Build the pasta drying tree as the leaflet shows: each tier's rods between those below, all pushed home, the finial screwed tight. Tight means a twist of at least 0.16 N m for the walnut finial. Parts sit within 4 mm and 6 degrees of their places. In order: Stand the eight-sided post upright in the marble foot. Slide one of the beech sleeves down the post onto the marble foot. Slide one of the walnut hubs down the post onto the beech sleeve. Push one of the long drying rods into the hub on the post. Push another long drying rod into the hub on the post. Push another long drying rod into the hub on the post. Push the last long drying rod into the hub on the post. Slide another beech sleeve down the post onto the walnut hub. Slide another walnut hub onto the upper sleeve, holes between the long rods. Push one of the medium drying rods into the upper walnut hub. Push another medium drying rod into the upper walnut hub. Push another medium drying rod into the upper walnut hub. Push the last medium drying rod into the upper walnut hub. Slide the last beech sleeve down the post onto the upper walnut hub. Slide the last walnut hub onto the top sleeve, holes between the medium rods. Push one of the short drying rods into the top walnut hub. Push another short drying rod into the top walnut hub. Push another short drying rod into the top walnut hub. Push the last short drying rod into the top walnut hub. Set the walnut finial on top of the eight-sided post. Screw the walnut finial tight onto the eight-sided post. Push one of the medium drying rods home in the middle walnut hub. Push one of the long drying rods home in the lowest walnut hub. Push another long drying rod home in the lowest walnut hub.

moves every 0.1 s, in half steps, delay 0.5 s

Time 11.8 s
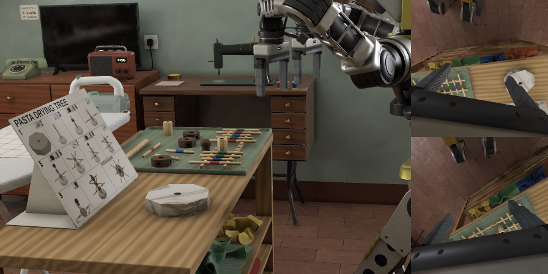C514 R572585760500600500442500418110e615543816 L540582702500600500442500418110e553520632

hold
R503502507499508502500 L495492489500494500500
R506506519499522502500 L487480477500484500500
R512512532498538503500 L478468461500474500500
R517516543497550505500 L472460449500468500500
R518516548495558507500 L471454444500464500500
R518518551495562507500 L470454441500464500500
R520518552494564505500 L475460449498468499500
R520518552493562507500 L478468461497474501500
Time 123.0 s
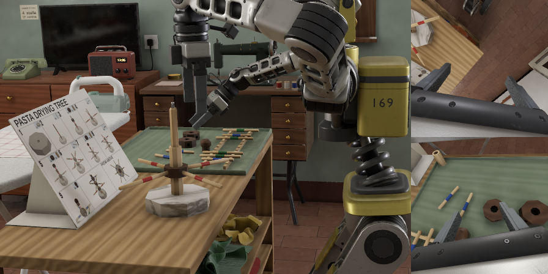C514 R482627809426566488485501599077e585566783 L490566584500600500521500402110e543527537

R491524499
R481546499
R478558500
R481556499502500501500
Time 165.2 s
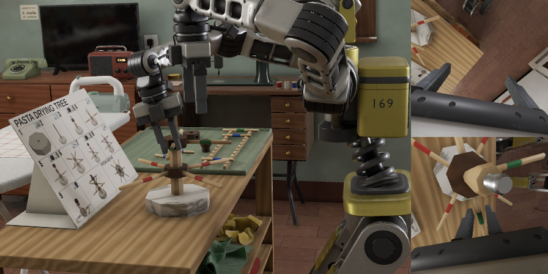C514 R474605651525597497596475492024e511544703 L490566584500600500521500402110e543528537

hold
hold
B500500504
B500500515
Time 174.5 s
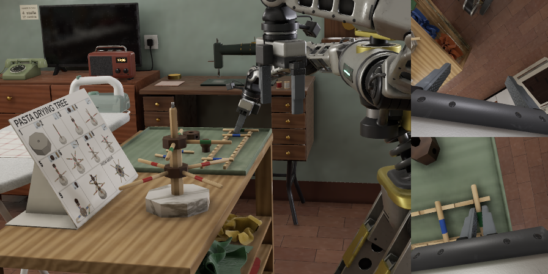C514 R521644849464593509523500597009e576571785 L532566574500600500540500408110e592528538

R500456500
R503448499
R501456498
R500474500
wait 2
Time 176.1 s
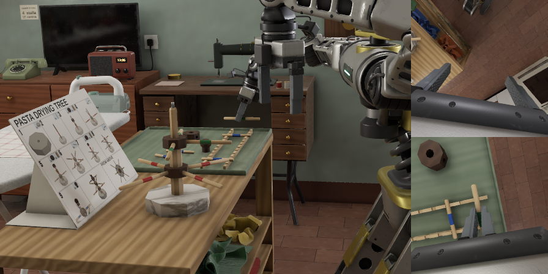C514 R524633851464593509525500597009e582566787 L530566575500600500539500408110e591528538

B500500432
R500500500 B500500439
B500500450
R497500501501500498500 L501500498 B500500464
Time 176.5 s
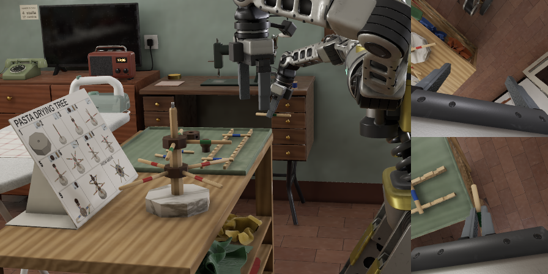C514 R557633862465593515541500591009e602566790 L518566589500600500523500403110e574528542

R496500499 B500500479
L499500497 B501500496
R497500501 L499500497 B506500514
B512500531
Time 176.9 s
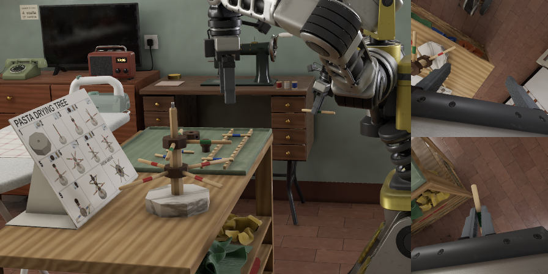C514 R598633868469593521558501582009e629566789 L506566609500600500504500400110e551527552

R493500500 L498502499 B519501545
B524501557
R496500499500498500500 L499500497 B528502565
B529502569
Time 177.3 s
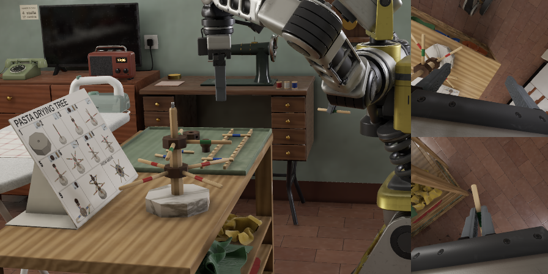C514 R607633869470593523561500579009e638566787 L504566613500600500499500400110e544527556

B529502569
B527501565
B523501557
B518501544
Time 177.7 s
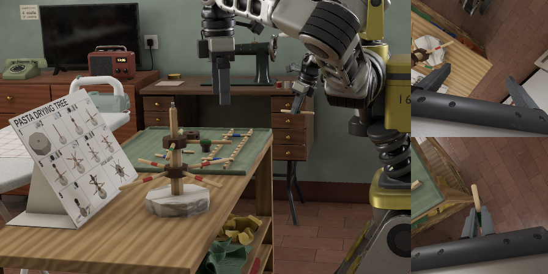C514 R561633869467593517547500588009e604566794 L504566600500600500516500401110e553528550

R504498501 L502500501 B512501529
B505500513
R506500502 L501500503
hold
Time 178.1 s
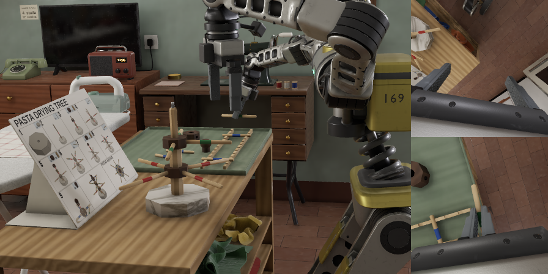C514 R515633861464593511530500595009e575566795 L506566586500600500533500406110e562528546

hold
L498500499
hold
hold
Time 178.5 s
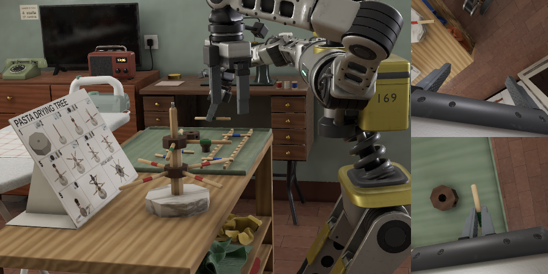C514 R497633855464593509523500597009e557566793 L507566580500600500540500408110e568528544

hold
R488496475502486497500
R475492449503472492500
R459486421503458488500
R451482401503446485500
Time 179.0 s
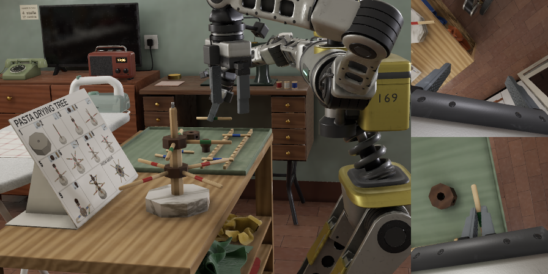C514 R498633856463593509523500597009e558566793 L507566581500600500540500408110e567528544

R448480392502440487500
R446480391501438488500
R446480391500436490500
R446480388498436492500
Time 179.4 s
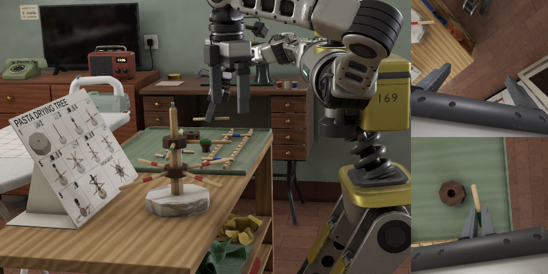C514 R493632846467594504505497600009e561564794 L507566581500600500540500408110e567528544

R449480387497438493500e459482486
R453480388496438495500e454484486
R456478387494438498500e454482483
R460480385491438499500e450488481
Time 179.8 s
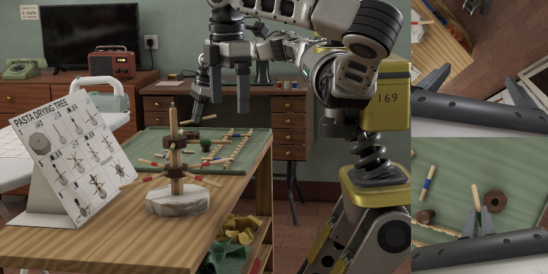C514 R483628826475597494465497594009e559562794 L507566581500600500540500408110e567528544

R463478385490438500500e450488478
R467480383489438502500
R469478382488438504500
R470478380487438505500
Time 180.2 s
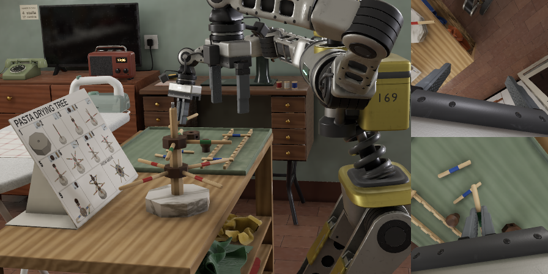C514 R471623798486597482423501564009e548558790 L507566581500600500540500408110e567528544

R472478381484440509500
R473478380483440510500
R476478379480442511500
R479478379479442512500
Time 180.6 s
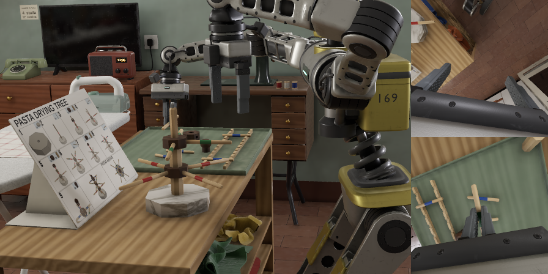C514 R464619777495596471404503528009e540556786 L507566581500600500540500408110e567528544

R482478381478444514500e453500456
R488476380477444516500e454500454
R489476378476444517500e456504451
R492478378475446519500
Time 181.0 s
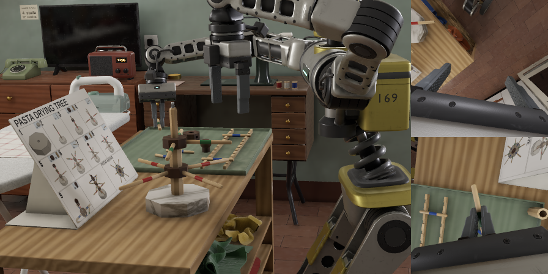C514 R458614751505592461402497482009e529556780 L507566581500600500540500408110e567528544

R496478378474448521500
R499476378471448524500
R500476379470450526500
R502476377469452525500
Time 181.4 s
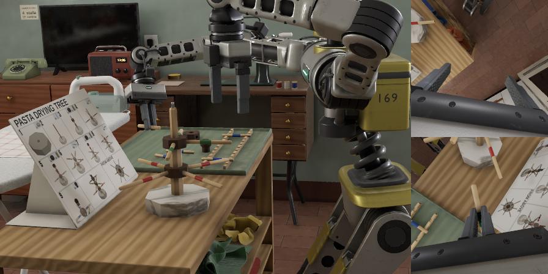C514 R455609725514585450419481445009e519557770 L507566581500600500540500408110e567528544

R499476381469454525500
R499480388469458525500e470510426 Le502500501
R499482410475468522500
R500488437483478515500
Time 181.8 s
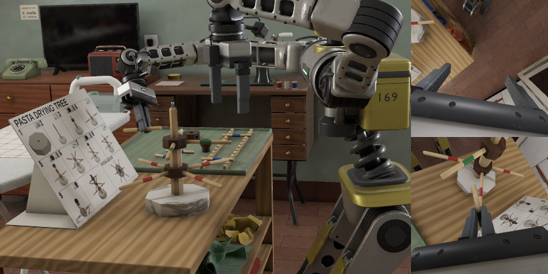C514 R454604699523577441450457425009e510559759 L507566581500600500540500408110e567527544

R500494468490488508500
hold
hold
hold
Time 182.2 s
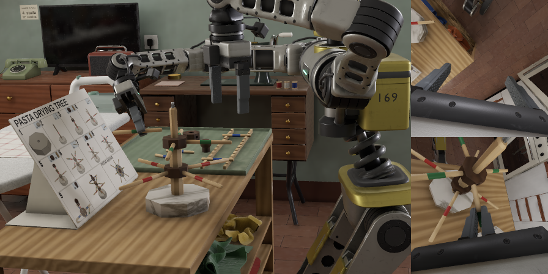C514 R454599672531567433488433427009e502563741 L507566581500600500540500408110e568527544

hold
R498504499
R498508499
R498512499
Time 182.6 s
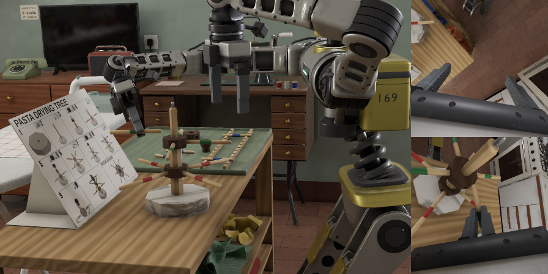C514 R454598668532565431494429430009e501564737 L507566581500600500540500408110e568527544

R496512499
R496512499500498500500
R498512499
R501512498
R502512501
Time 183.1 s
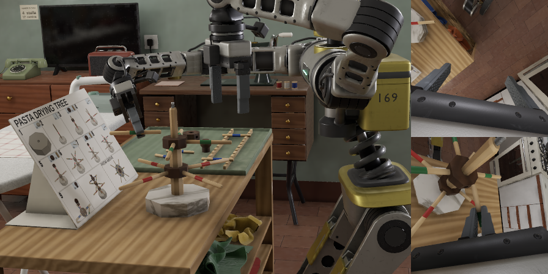C514 R454599668532565431494429430009e501564737 L507566581500600500540500408110e568527544

R502512501
R503510499
R504508498
R507506500
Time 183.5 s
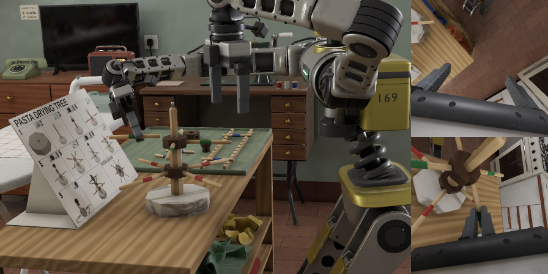C514 R454602667533565432495429430009e501566736 L507566581500600500540500408110e568527544

R510504500
R512502501
R510502500
R511500498
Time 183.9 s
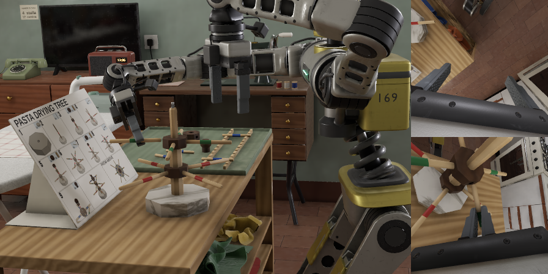C514 R454604667533565432495429430009e501567736 L507566581500600500540500408110e568527544

R513500499
R512500501
R512500501
R511500498
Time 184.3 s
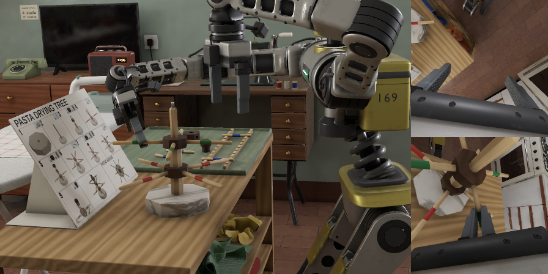C514 R456605667533565432495429430009e502567739 L507566581500600500540500408110e568527544

hold
R503500499
hold
hold
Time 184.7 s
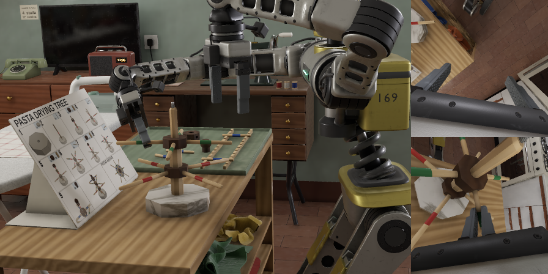C514 R458605667533565432495429430009e502567742 L507566581500600500540500408110e568527544

R500500500502500501515
hold
hold
hold
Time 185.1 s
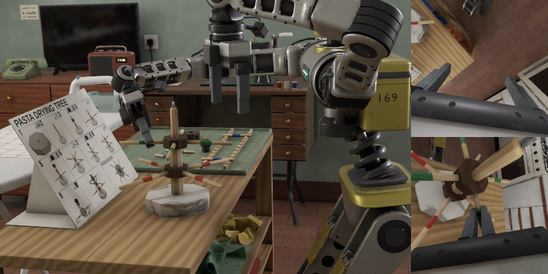C514 R460605667533565432495429430009e503567743 L507566581500600500540500408110e568527544

R499498502
R489488512
R476476525
R467468533
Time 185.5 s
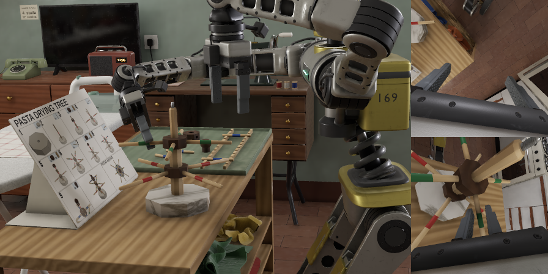C514 R460605667532566432495430429024e503567743 L507566581500600500540500408110e568527544

R469468535
R480480522
hold
hold
hold
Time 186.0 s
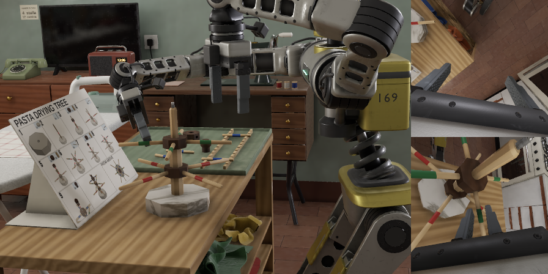C514 R457603670532566432495430429024e503566742 L507566581500600500540500408110e568527544

R501504516506508495500
R503508531512520489500
R504512547520532485500
R505516557525540481500
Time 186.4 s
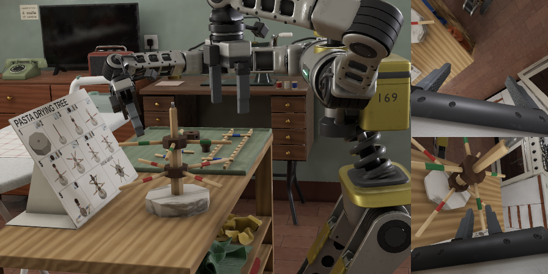C514 R453599675533566432495430429024e502564739 L507566581500600500540500408110e568527544

R505518564526544479500
R505518567526546479500e529476556
R505518567525548481500
R504518566522550481500
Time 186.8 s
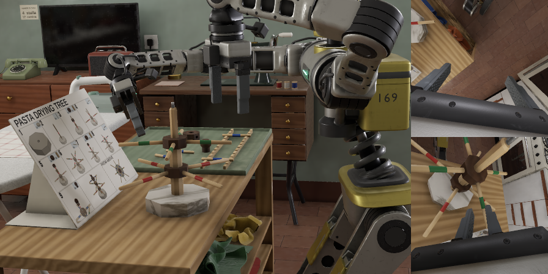C514 R453600679529568433484435426024e504563746 L507566581500600500540500408110e568527544

R502518564521550483500
R499518565519550484500
R494516566517552485500
R489518565517554485500
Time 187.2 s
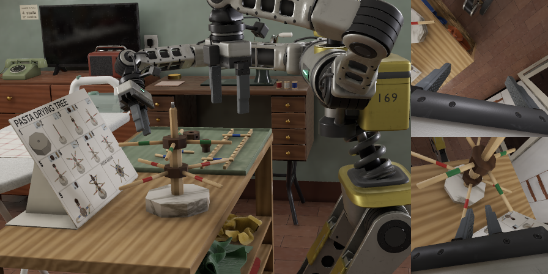C514 R454603691521576439455452425024e508560756 L507566581500600500540500408110e568528544

R486518563515554486500e523484523
R483518564512556489525
R479516563511556491500
R476518563508556491500
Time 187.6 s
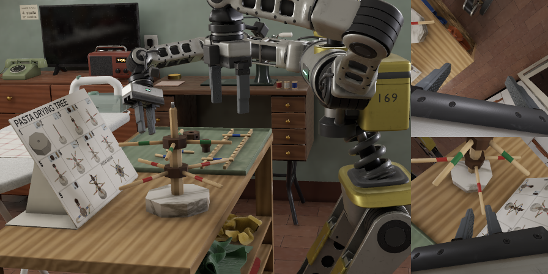C514 R455607704509583446425470442024e515557765 L507566581500600500540500408110e568528544

R471518563506556492500
R470518562505556493500
R468516558503556495500
R466516557502558497500
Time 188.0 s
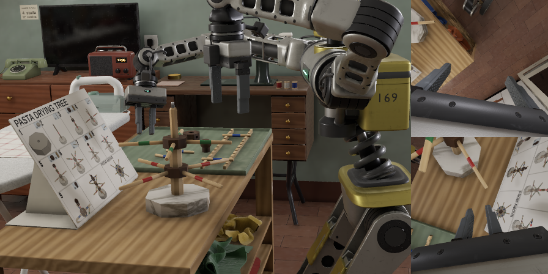C514 R451611720495589455403484479049e521554772 L507566581500600500540500408110e568527544

R461516553499558497500e499494497
R458516554498558499500
R453514550497558501500
R452514549496556502500
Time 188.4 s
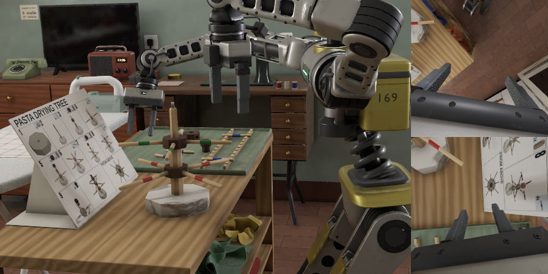C514 R446615732485591462402490515049e523554774 L507566581500600500540500408110e568527544

R451514547492556504500
R453514548491556506500
R453512548488554507500
R455512544488550507500
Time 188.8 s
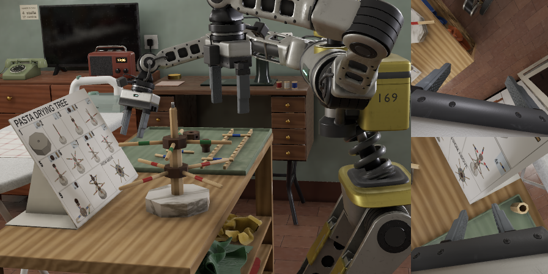C514 R438618744473592471417492555049e522553773 L507566581500600500540500408110e568528544

R463510533491540506500
R475508522494528505500
R487502513498514503500
hold
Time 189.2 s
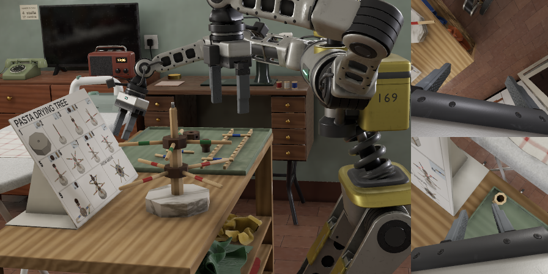C514 R428621754460590481447495584049e519555771 L507566581500600500540500408110e568527544

R500500500500500500500
R500500500
hold
R498504499
